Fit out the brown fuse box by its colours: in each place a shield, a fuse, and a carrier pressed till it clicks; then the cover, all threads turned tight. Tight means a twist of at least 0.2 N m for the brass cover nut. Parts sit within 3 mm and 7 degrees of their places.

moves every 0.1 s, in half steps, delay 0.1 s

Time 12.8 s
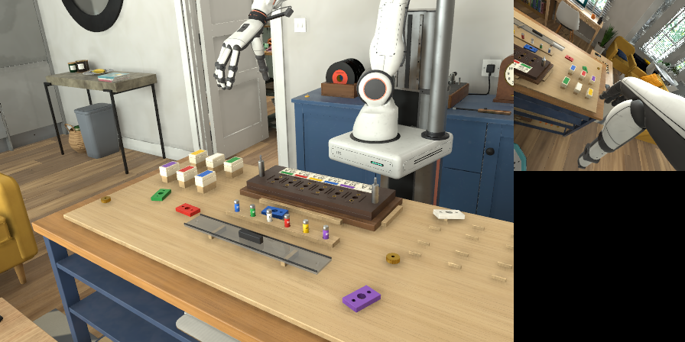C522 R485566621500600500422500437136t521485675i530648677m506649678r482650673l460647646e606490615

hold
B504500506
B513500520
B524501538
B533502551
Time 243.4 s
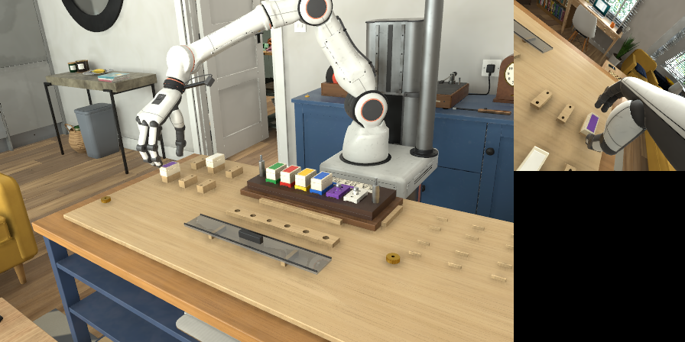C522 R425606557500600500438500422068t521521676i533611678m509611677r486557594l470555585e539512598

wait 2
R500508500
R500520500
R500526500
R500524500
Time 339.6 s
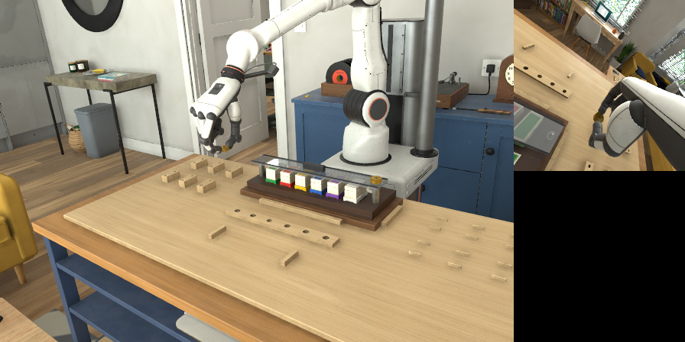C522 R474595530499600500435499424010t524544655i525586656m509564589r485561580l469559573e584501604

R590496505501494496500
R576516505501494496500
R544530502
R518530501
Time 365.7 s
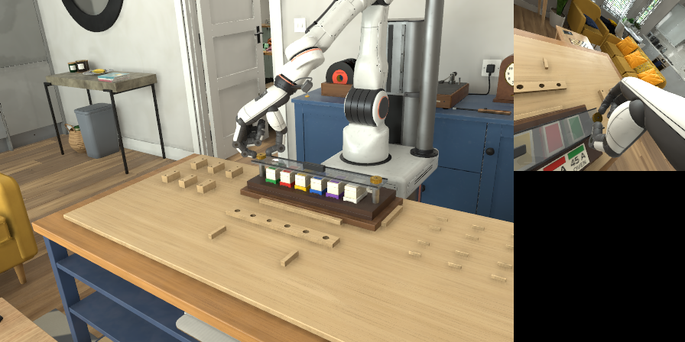C522 R494603532501600500401501512008t524545653i525586656m509562604r486557593l470556584e586502609

R502500500500598502500t501509497i501491496r500500496l501500496
R502500498502604500500t501507498i501494498m500500495r500500496l501501496
R502502498502608498500m500500496r500500496l501501496
R502502498500608498500t501508497i501494498m500500496r500501496l500501497
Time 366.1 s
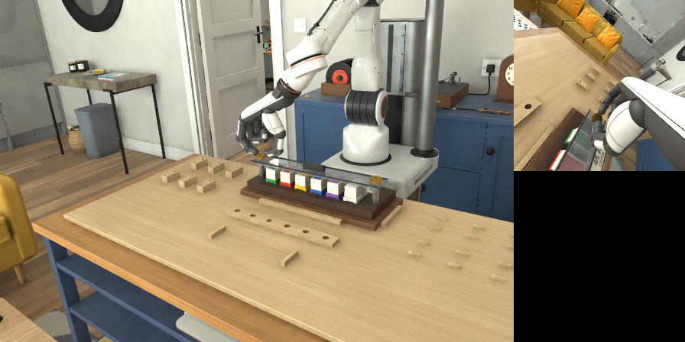C522 R495603532499600499429500571007t524545654i525585655m509562598r486557588l470556579e573502591

R501502496500610498500t501509497i501493498m500500496r500501496l500500497
R500502498500612498500
R500504498500610498500t502510496i501492497m500501497r499501497l500501497
R500504498501610496500
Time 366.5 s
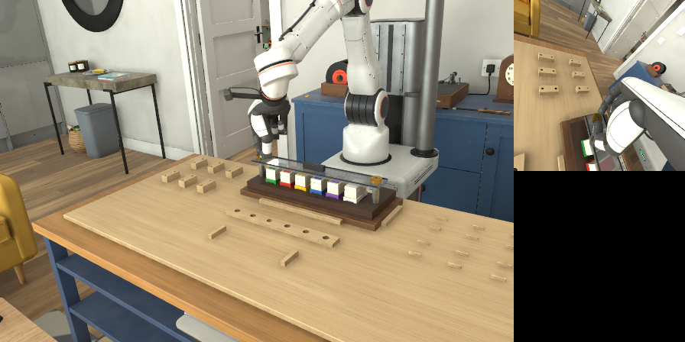C522 R496603531499600499505501600006t523545655i525584656m509562593r486558583l470557576e559509575

R498504498501610496500t503511495i502491496m500501497r499502498
R498504498498612498500t502512495m500501498r500502498l500501499
R498504500498610500500
R496504501498606500500t501506498i501495498
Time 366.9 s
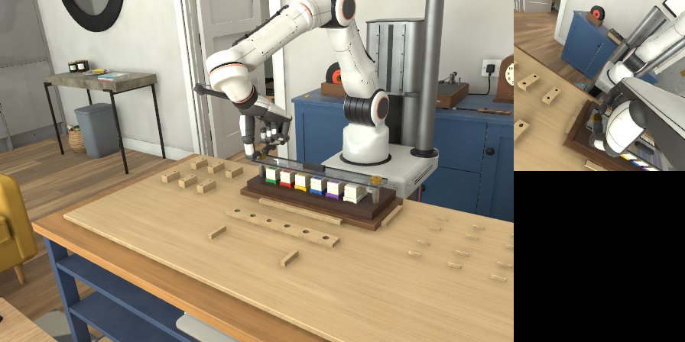C522 R496603530499600501577500564007t524545654i526585656m509563590r486560581l469559573e547514572

R496504501498604498500t499500500i499500500m500499501r500499501l500499501
R497502504496572497500t500499500i499501500
R501502506496492499500t501498500i500502500
R503500505496426499500t502497500i500503500
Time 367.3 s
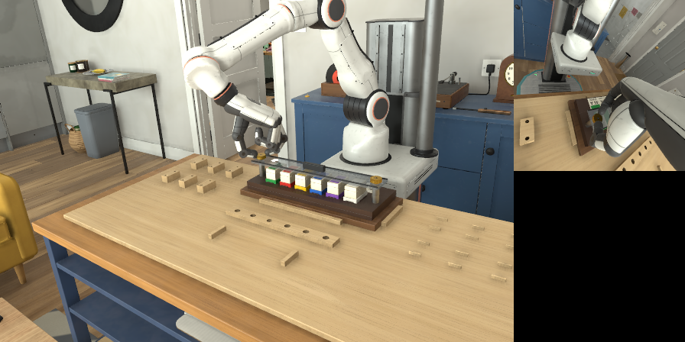C522 R495603530500600501598500518009t523544654i525586656m509562591r486559582l469558574e544513577

R504498501498398500500t501497500i500503500l501500500
R502498502500392500500t500497500
R501498504502390500500t500499500i499503500m500499506r500498504l501500502
R501496504504390503500t500501500m500500509r500496505l500499505
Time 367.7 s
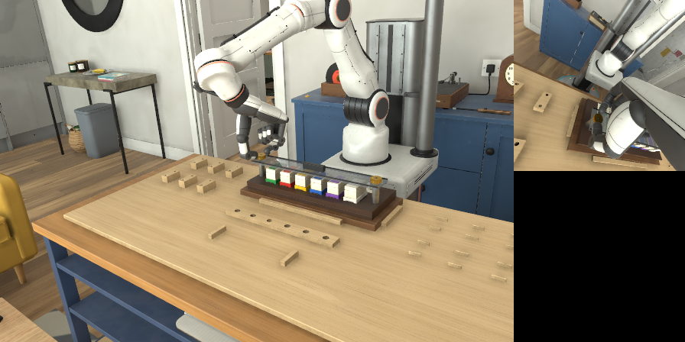C522 R495603530500600499565501576013t524541654i525589656m509562591r486559582l469558574e551512572

R501496504504390503500m500500509r500499508l500499504
R501498506502390500500m500500507r500500506
R499498506502390500500m500500503r500501505l501500502
R497496506502392502500m500500503l501500502
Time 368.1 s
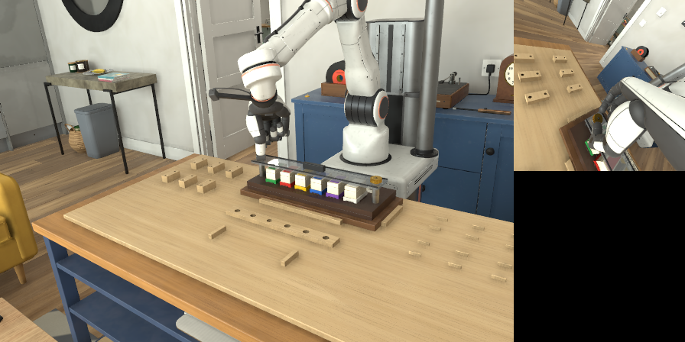C522 R495603531501600500486501599013t524542654i525591656m509562603r486557591l469557579e565506580

R497496504500392502500r500500503l500500502
R497498504500390502500l500500502
R499498504500392502500l500500502
R500500502498396502500t500503500i500498500l501499503
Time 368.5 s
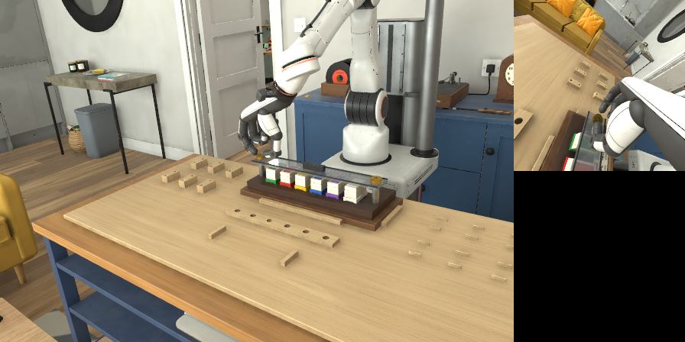C522 R494603532501600501418500557013t524542654i525591656m509562605r486557594l469557582e579501599

R498500502498408502500t500505500i500496500
R498500502498416502500
R500498500498440502500t500498500i501496500
R500498502498500502500t500498500i500500501
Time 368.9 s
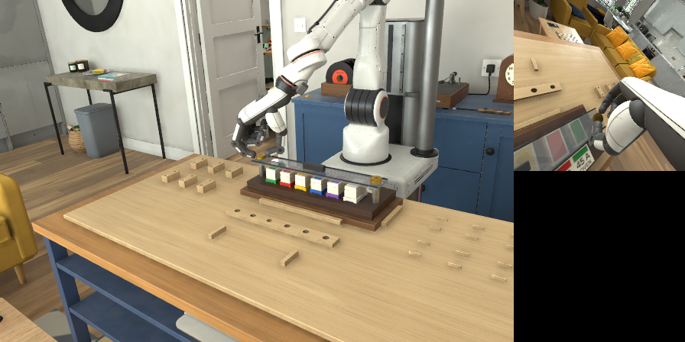C522 R494603531501600501400501494009t525545654i525588656m509562605r486557594l470556584e589502612

R500500502498552502500t500503499i501497499m500500499r500501498l500500499
R500500500498578502500t501508497i501493496m500500496r500500496l500500496
R502500500500592502500t501511496i502489495m500500495r500500496l501501496
R502500498500602500500t501508497i501493497m500500495r500500496l501501496
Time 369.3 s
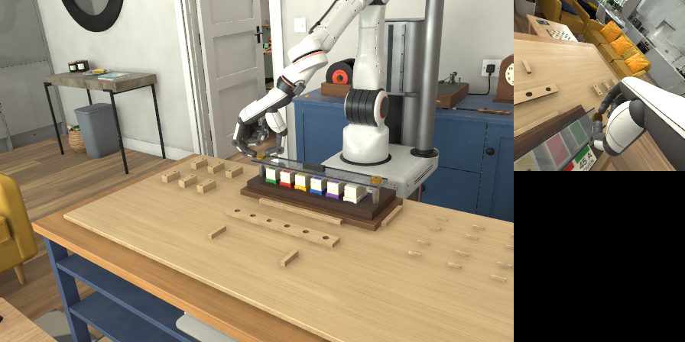C522 R495603532500600499409500541006t524546654i526585655m509562601r486557591l470556581e581501603

R502502498500608498500t501509497m500500495r500500496l501501497
R502502498502610498500t502510496i501493497m500500496r500500496l500501497
R500502498502610498500t502511496i501492497m500500496r499501496l500501497
R500502498500610498500m500500496r499501496l500501497
